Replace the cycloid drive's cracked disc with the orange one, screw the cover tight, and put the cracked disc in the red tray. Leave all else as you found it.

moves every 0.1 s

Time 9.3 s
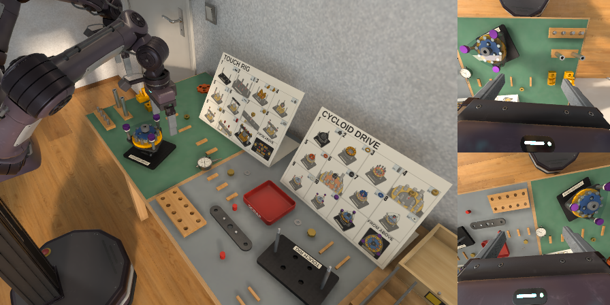C543 R450642442500600500446500584110e412570376 L401641522500600500446500584110e326571531

R499499500 L499499500
R499497500 L498497500
R498492499e501492503 L498492500e502493500
R498484499e502484502 L499484499e503485500
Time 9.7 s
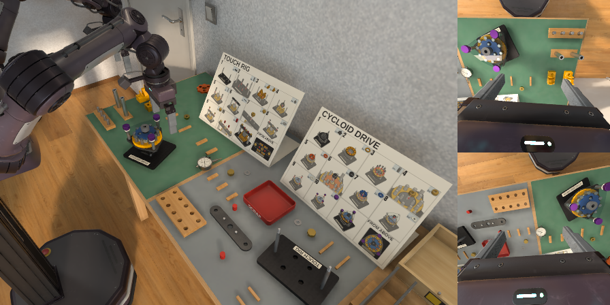C543 R450639442500600500446500584110e412569377 L401638523500600500446500584110e326569530

R498477500e501479503 L499478499e503479499
R498473500e499477505 L498474500e503478497
R499474500e499478505 L498474500e503479497
R499478500e501480504 L499478500e503481499
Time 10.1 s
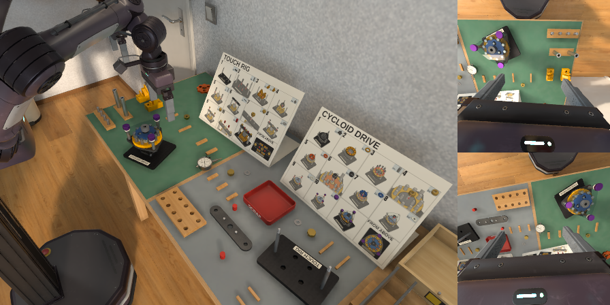C543 R450628442500600500446500584110e411559377 L401627522500600500446500584110e326559530

R499481500e502481503 L499481500e503481500
R499481499e502481503 L499481500e503481500
R499479499e501480503 L499479499e503480499
R498478500e501479503 L498479499e503480499
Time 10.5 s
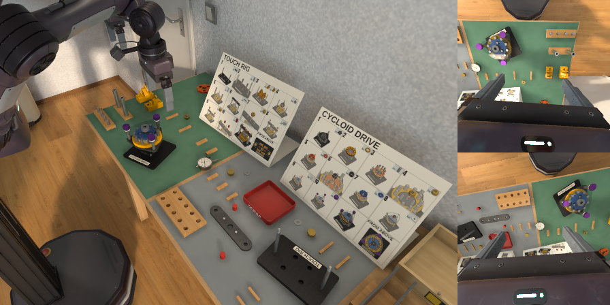C543 R450619442500600500446500584110e411550377 L401619522500600500446500584110e326550530

R498480500e502480503 L498481499e503481500
R498486500e504483502 L498486500e503483502
R499494500
hold
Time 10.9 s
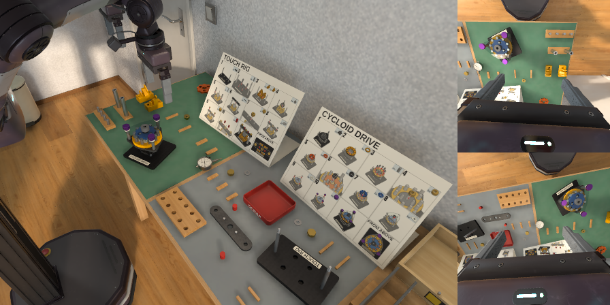C543 R450615442500600500446500584110e412543376 L401614522500600500446500584110e326543531

hold
hold
L498498499
hold
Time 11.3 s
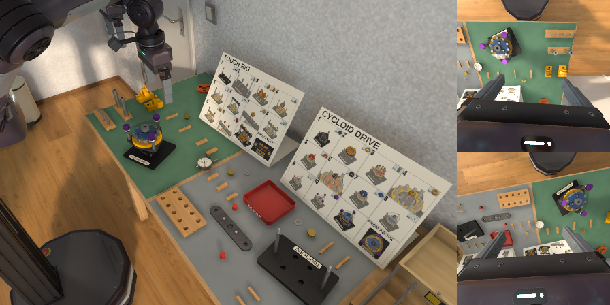C543 R450615442500600500446500584110e412543376 L401614522500600500446500584110e326544531

B502493496
B506480488
B510466481
B512458476
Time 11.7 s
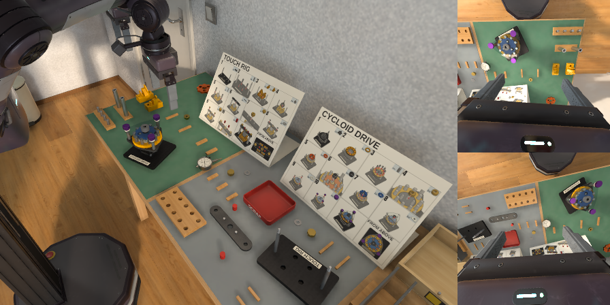C543 R457614430500600499449501586110e416543368 L412614513500600499450501586110e336544525

B512456474
B511460476
B508471483
B504486492
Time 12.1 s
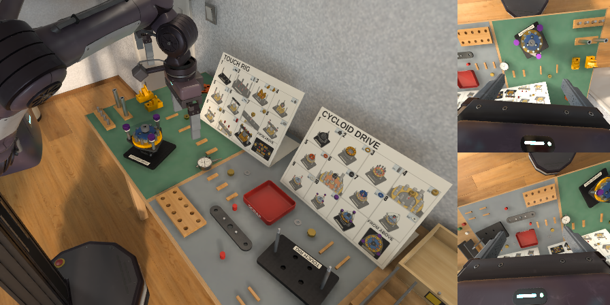C543 R472615407499600501455499589110e425543349 L431614492499600501455499589110e355543511

hold
hold
hold
hold
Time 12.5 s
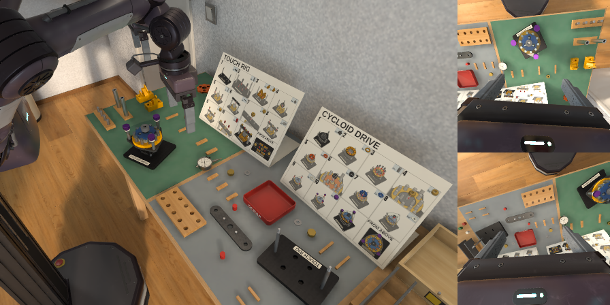C543 R469614411500600499455501589110e425543349 L428614496500600499455501589110e355544511

hold
hold
hold
hold
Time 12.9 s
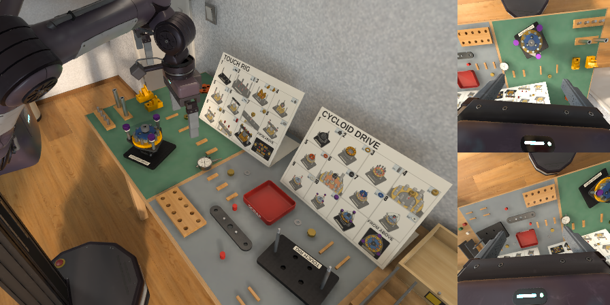C543 R470615409500600500455500589110e425543348 L430614494500600500455500589110e356544510

hold
R498499501 L494508499500523500460e494490491
L492516496500546500460e489485489
L490518496500553500460e491494498
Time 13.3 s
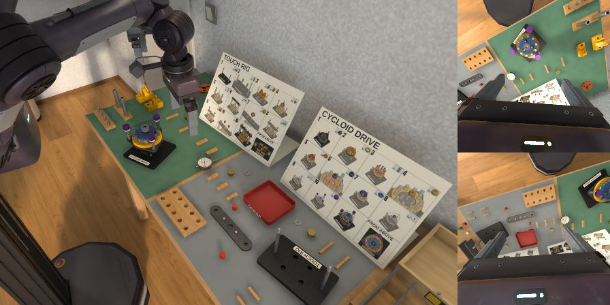C543 R470615409500600500455500589110e425543348 L428619494500600500498500600110e353540508

L489519496500553500500
L489519497500553499460e497505507
L490518498500553499460e499506509
L490519498500553500461e501507509
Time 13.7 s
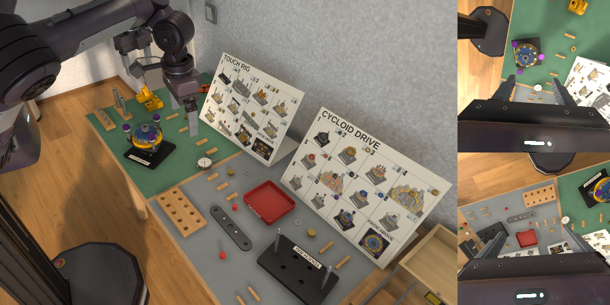C543 R470615409500600500455500589110e425543348 L424627492500600500572500570069e350541511

L489519497500553500500e502510511
L489519496500554500500e502510510
L490518496500554500500e502510510
L490518496500554500500e502509508
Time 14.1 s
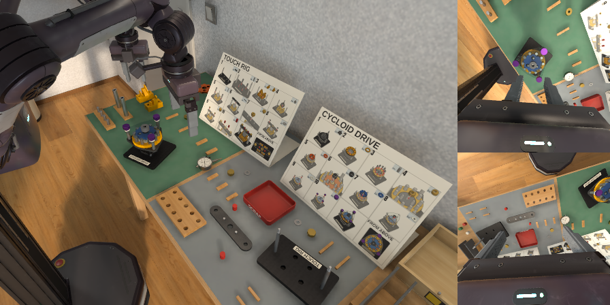C543 R470615409500600500455500589110e425543348 L420636491500600500600500495039e350545516

L490518497500553500500e502510509
L490519497500553499500e503512510
L489519497500553499500e503511509
L489518497500553500500e504511508
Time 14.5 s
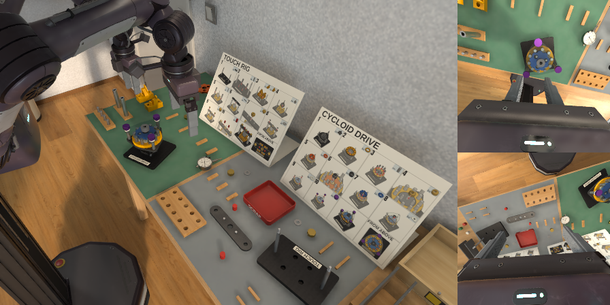C543 R470615409500600500455500589110e425543348 L416644490500600500572499431039e350549520

L490518496500554500500e504511507
L490519496500554500500e504512507
L490518497500553500500e504511507
L490518497500553499500e504509505
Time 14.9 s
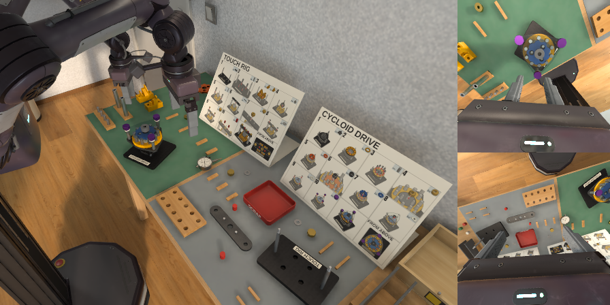C543 R470615409500600500455500589110e425543348 L412652488500600500498500400039e351554523

L490519496500554499500e504511506
L489519496500554500500e505512506
L489518497500554500500e505514507
L490518497500553500500e505512506
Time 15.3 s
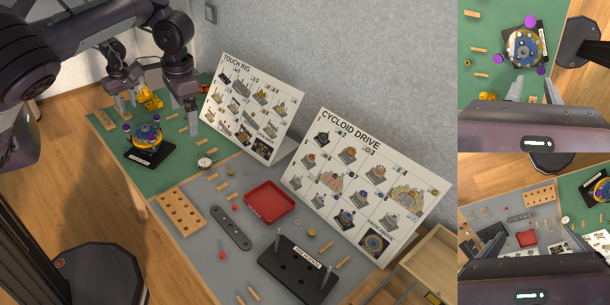C543 R470615409500600500455500589110e425543348 L407662487500600500419500441039e352559526

L490519497500553500500e505514506
L490519496500554499500e505514505
L490518496500552499500e505515505
L491518497500544500500e506513504
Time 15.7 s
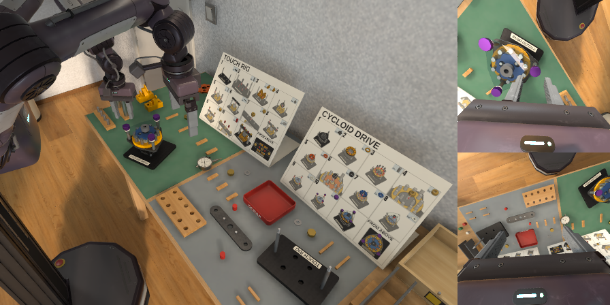C543 R470615409500600500455500589110e425543348 L404669486500600500400500508039e354565529

L493518498500533500500
L496511499500518500500
hold
hold
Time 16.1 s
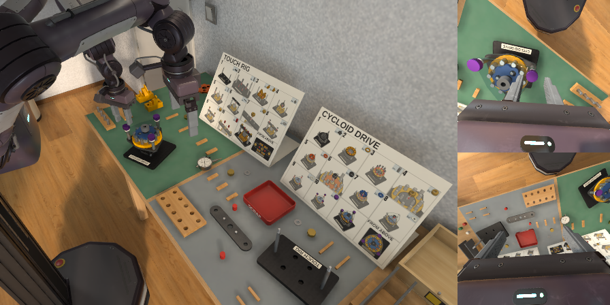C543 R470615409500600500455500589110e425543348 L402674485500600500408500538039e355567529

hold
hold
hold
L499499499
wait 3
L500506499501501499500
L501512498
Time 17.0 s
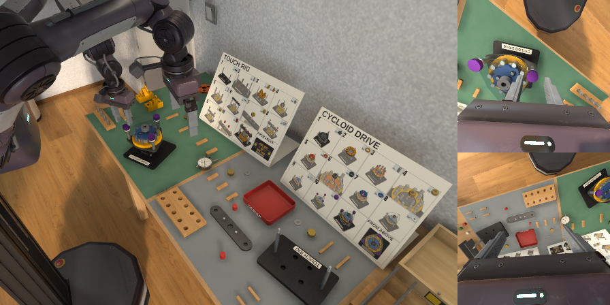C543 R470615409500600500455500589110e425543348 L402675485500600500408500538039e356568529

L501514498
L500513499
L499508500
hold
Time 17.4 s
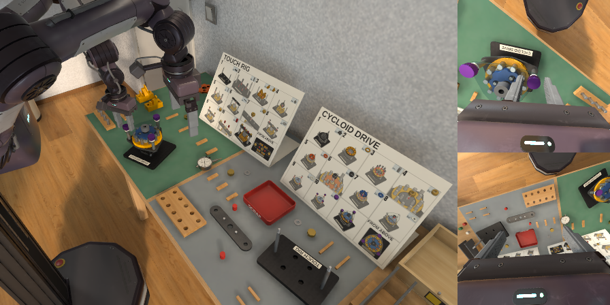C543 R470615409500600500455500589110e425543348 L403681484500600500408500539039e359570529

hold
L499499499500500500460
hold
hold
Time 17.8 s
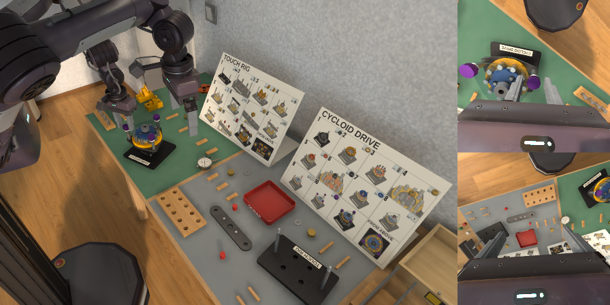C543 R470615409500600500455500589110e425543348 L403681484501600500408500539039e359570529

hold
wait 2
L499499500
hold
hold
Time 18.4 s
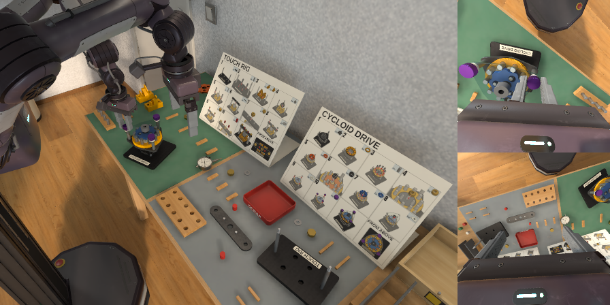C543 R470615409500600500455500589110e425543348 L403681484500600500408500539025e359570529

L499499500500476500500
L499499500500452500500
L499499500500443499500e499509504
L499499500500442499500
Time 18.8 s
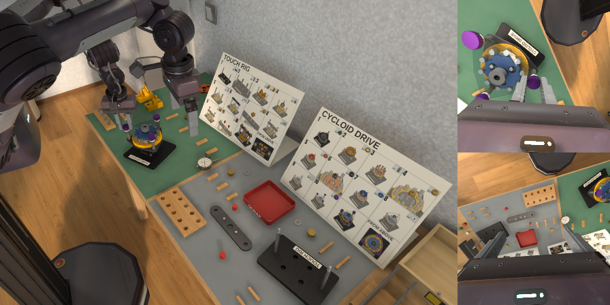C543 R470615409500600500455500589110e425543348 L403681484500600501402500482024e359573530

L499499500500442499500
L499499500500442499500e498509504
L498499500500443499500
L498499500500443499500
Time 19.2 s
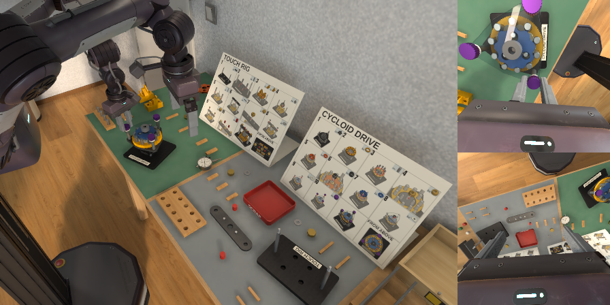C543 R470615409500600500455500589110e425544348 L403680484500600500451500413024e358578532

L498499500500442499500e499508503
L498499500500442499500
L498499499500443500500
L498499499500443500500e500508502
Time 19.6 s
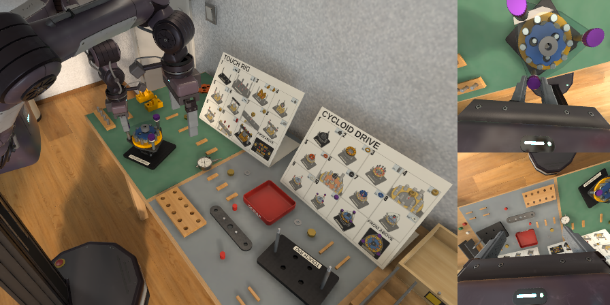C543 R470615409500600500455500589110e425543348 L403680485500600500536500407024e357582534

L498499499500443500500
L498499499500443500500
L498499499500442499500e500504501
L498499499500442499500e502495498
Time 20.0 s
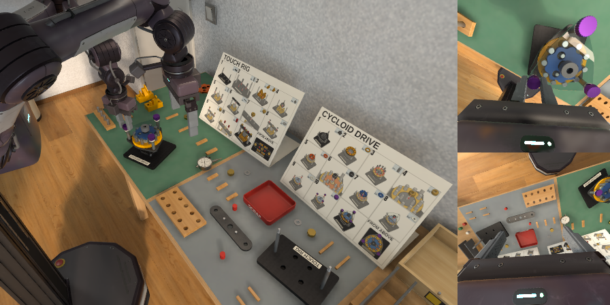C543 R470615409500600500455500589110e425543348 L403680485500600501595500468024e356584534

L499499499499443500500
L499499499499443499500e499503501
L499499499499442499500e500500500
L499499499500442499500e502495498
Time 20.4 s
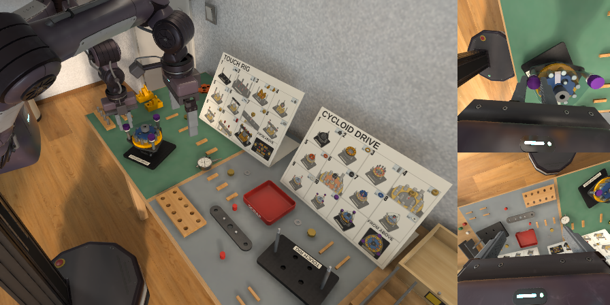C543 R470615409500600500455500589110e425543348 L403680485500600500585500553024e356584534

L499499499500443499500
L499499499500443499500e500506501
L499499499500442499500e501501500
L499499499500446499514e502495498
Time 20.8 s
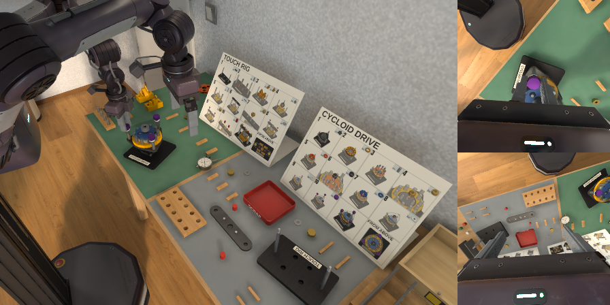C543 R470615409500600500455500589110e425543348 L403680485500600501514499599024e357584534

L499499499500467499507
hold
L499499499500498500500
L499500500
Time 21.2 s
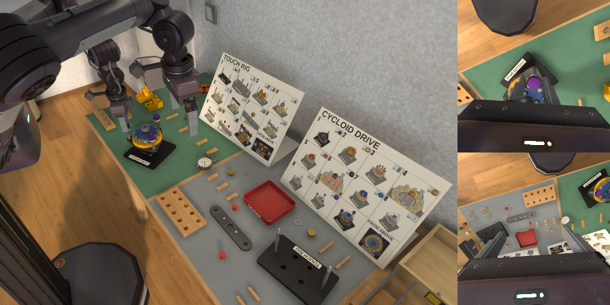C543 R470615409500600500455500589110e425544348 L403680484500600500484500599031e357583534

hold
hold
hold
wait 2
L499499500500525500500
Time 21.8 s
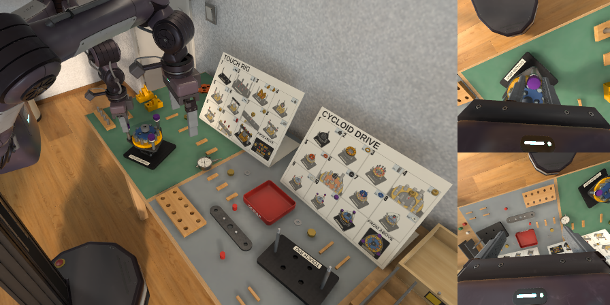C543 R470615409500600500455500589110e425544348 L403680484500600501484500599031e357583534

L499499500500549500500e502493498
L499499499500557500500
L499499499500557500500e503490496
L499500500501557500500
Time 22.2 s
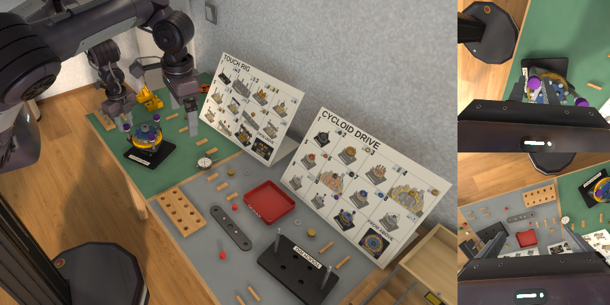C543 R470615409500600500455500589110e425543348 L403680484500600500568500573031e357580533

L499499500501558500500
L499499499500558500500e503491496
L499499500500557500500
L499499500500557500500
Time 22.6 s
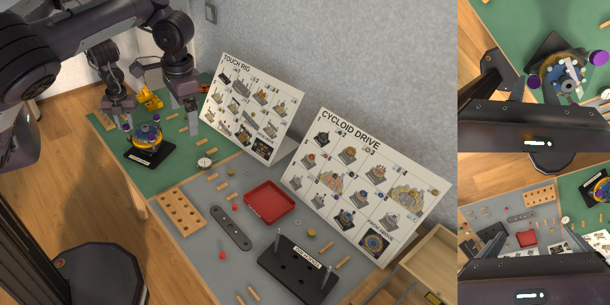C543 R470615409500600500455500589110e425543348 L403680485500600500600500494031e358576532

L499500499500557500500e504490494
L499500499500558500500
L499499500501558500500
L499499500501557500500e502498498
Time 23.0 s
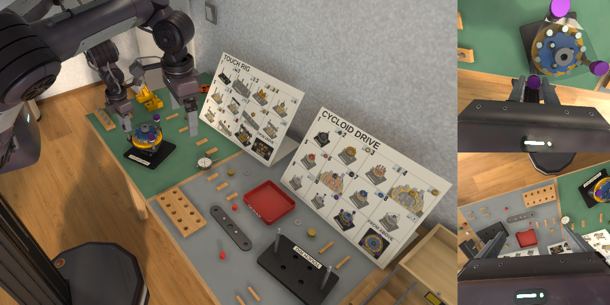C543 R470615409500600500455500589110e425543348 L403680484500600501567500426031e359572530

L499499500500557500500
L499499500500558500500
L499499500500557500500e501503501
L499499499500557500500
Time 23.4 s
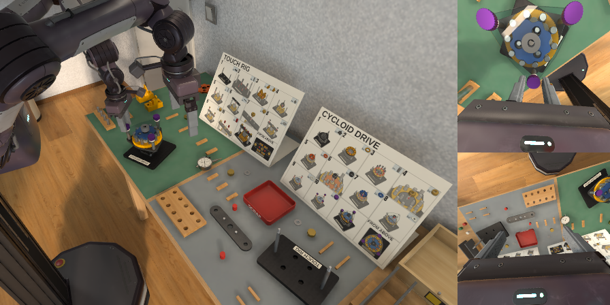C543 R470614409500600500455500589110e425543348 L403680484500600500476500403031e359572530

L499500500500558500500
L499500500501558500500e501503500
L499499500501557500500
L499499500500557501500
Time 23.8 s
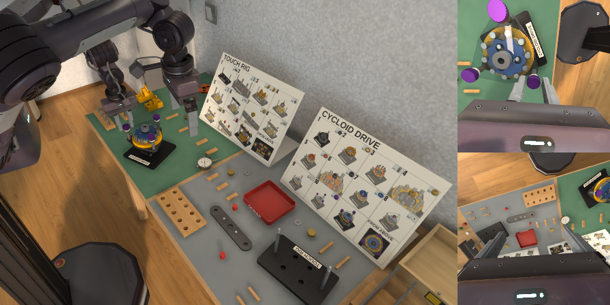C543 R470615409500600500455500589110e425544348 L403680484501600501410501457031e359572530

L499499499500557501500e502502500
L499500499500557500500
L499500500500554500469
L499499500500534500500
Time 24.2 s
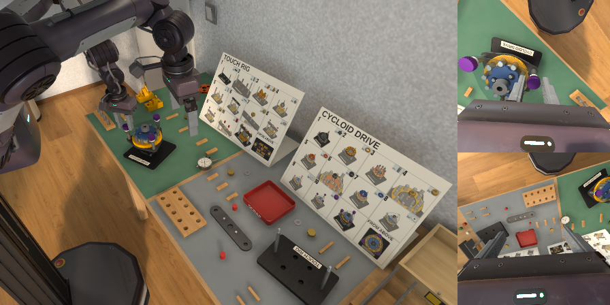C543 R470615409500600500455500589110e425543348 L403680484500600500406500535031e359571529

hold
hold
L499500500500500500500
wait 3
L499500500500475500500
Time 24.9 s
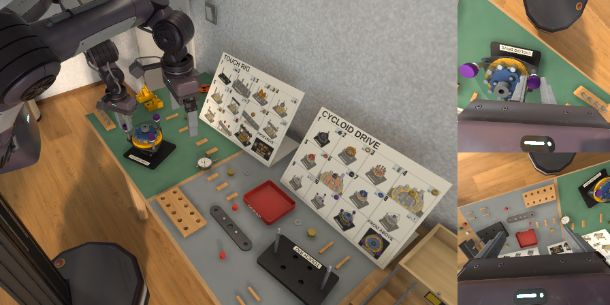C543 R470615409500600500455500589110e425543348 L403680484500600500408500539024e359570529

L499500500500451500500
L499500500500443500500
L499500500500443499500e500508503
L499500500500442499500
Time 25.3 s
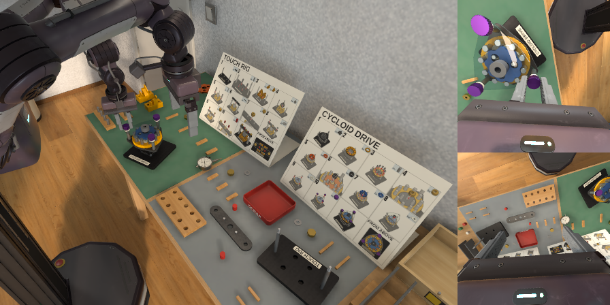C543 R470615409500600500455500589110e425543348 L403680484500600500408500461024e358574531

L499500500500442499500
L499500500500443499500
L499500500500443499500e499508503
L498500500500442499500
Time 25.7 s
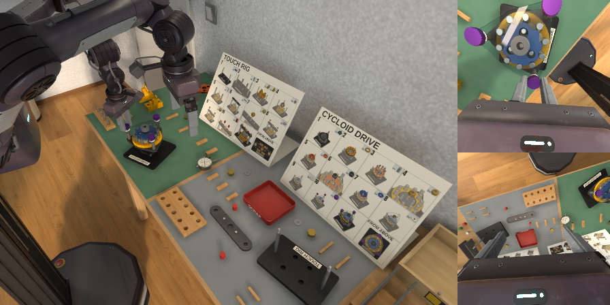C543 R470615409500600500455500589110e425543348 L403680484500600500471500404024e357579532

L498500499500442499500
L498500499500443500500e500507502
L498500499500443500500
L498500499500443500500
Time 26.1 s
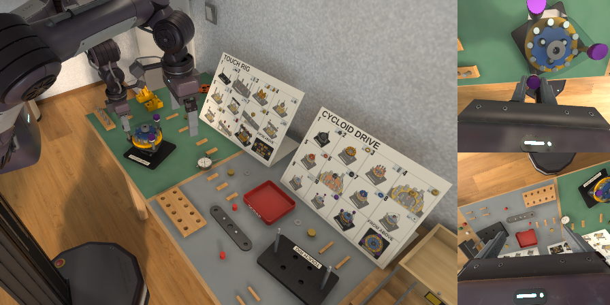C543 R470615409500600500455500589110e425544348 L403680485500600501555500417024e357582534

L498500499500442500500
L499500499499442499500e501501499
L499500499499442499500e502493497
L499500499500443499500
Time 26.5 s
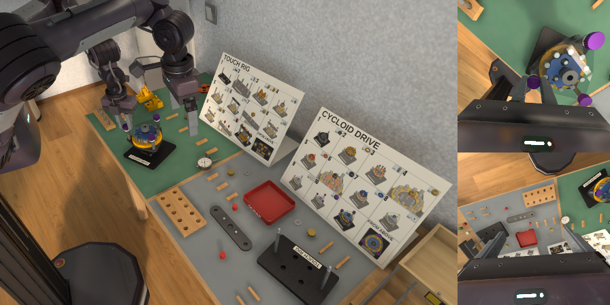C543 R470614409500600500455500589110e425543348 L403680485500600501600500490024e357583534

L499500499500443499500
L499500499499443499500e500501500
L499500499499443499500e501497499
L499500499500442499500
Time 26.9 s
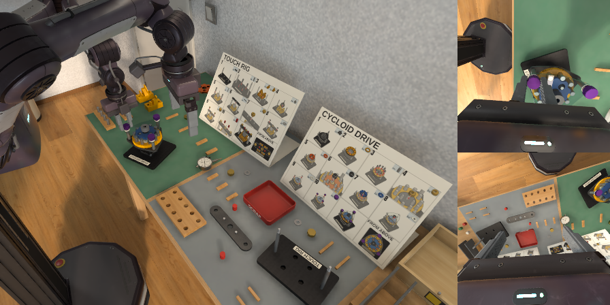C543 R470615409500600500455500589110e425543348 L403680485500600501572500570024e357583534

L499500499500442499500e500505501
L499500499500442499500e501496499
L499500499500446499514e501495499
L499500499500467499507
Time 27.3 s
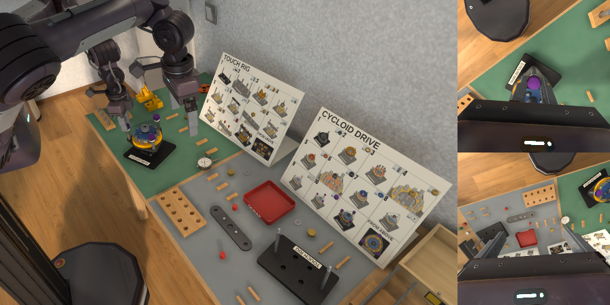C543 R470615409500600500455500589110e425544348 L403680484500600501494499600024e357583534

L499500499500489500500
hold
hold
L499499500
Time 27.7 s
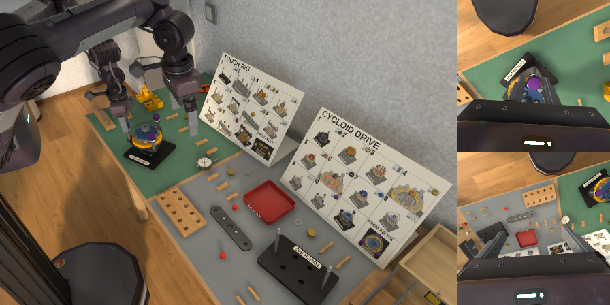C543 R470615409500600500455500589110e425544348 L403680484500600501484499599031e357583534

hold
hold
L499499500500524500500
L499499500500549500500e501495499
L499500499500557500500
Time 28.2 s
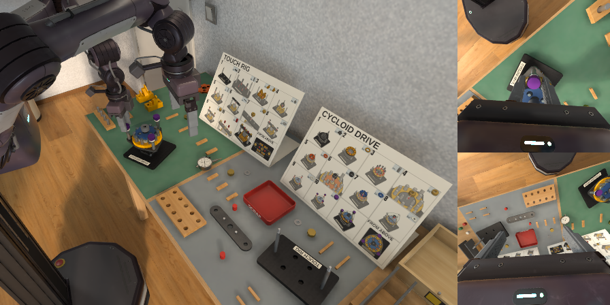C543 R470615409500600500455500589110e425543348 L403680484500600500520500598031e357582534

L499500499500557500500e503490496
L499499500500558500500
L499498500500558500500
L499499500501558500500e504491496
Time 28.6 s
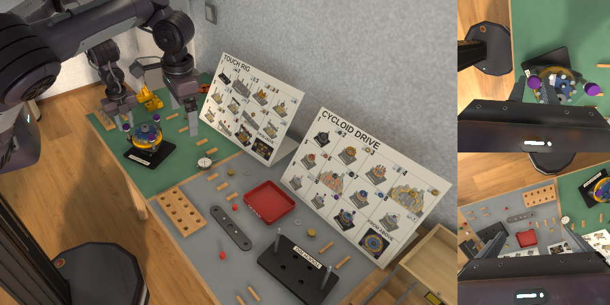C543 R470615409500600500455500589110e425544348 L403680484500600500588500547031e357579533

L499500500501557500500
L499500499500557500500e503490495
L499500500500558500500
L499499500500558500500
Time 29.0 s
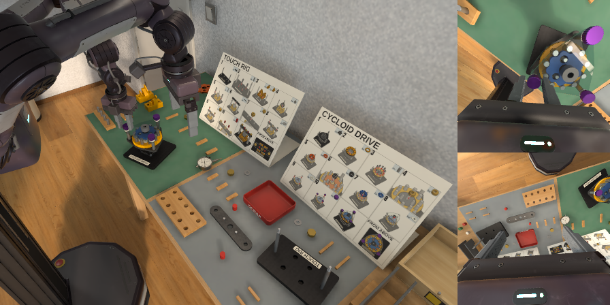C543 R470615409500600500455500589110e425544348 L403680484500600500592500462031e358574531

L499499499500557500500e504489494
L499499500501557500500e503495497
L499499500500557500500
L499500500500557500500
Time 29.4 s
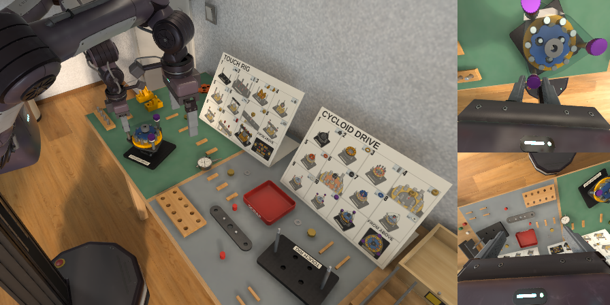C543 R470615409500600500455500589110e425543348 L403680484500600500530500405031e359572530

L499500500500558500500e501502500
L499499499500558500500e501505501
L499499500500557500500
L499499500501557500500e502500499
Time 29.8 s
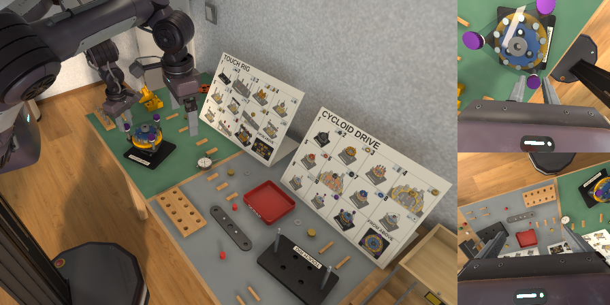C543 R470615409500600500455500589110e425543348 L403680484500600500446500416031e359571529

L499500499501557500500
L499500499500558500500
L499499500500558500500e500504501
L499499500500557500500
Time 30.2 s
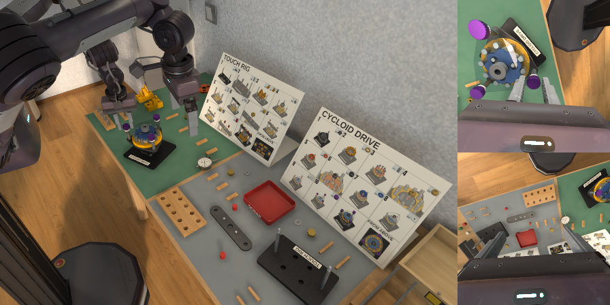C543 R470615409500600500455500589110e425543348 L403680484501600500401501489031e359571529

L499500500500553501469
L499499500501533500500
L499499500500512500500
hold
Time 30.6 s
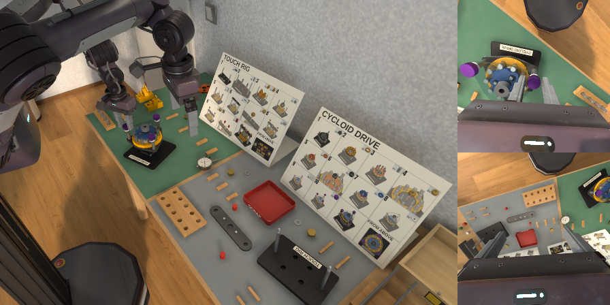C543 R470615409500600500455500589110e425543348 L403680484500600500408500539031e359570529

hold
hold
hold
hold
L499500499500475500500
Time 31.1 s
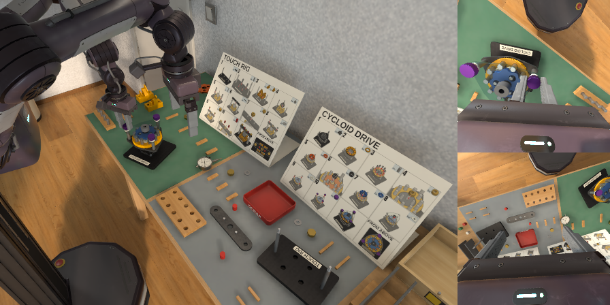C543 R470615409500600500455500589110e425543348 L403680484500600500406500535024e359570529

L499499499500451499500
L499499499500443499500
L499500499500443499500
L499500499500443499500e499509504
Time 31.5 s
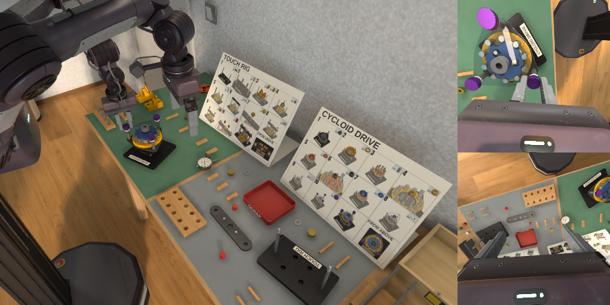C543 R470615409500600500455500589110e425543348 L403680484500600501413500451024e358575531

L499499499500442499500
L499499499500442499500
L499499499500443499500e499507503
L499500499500443499500
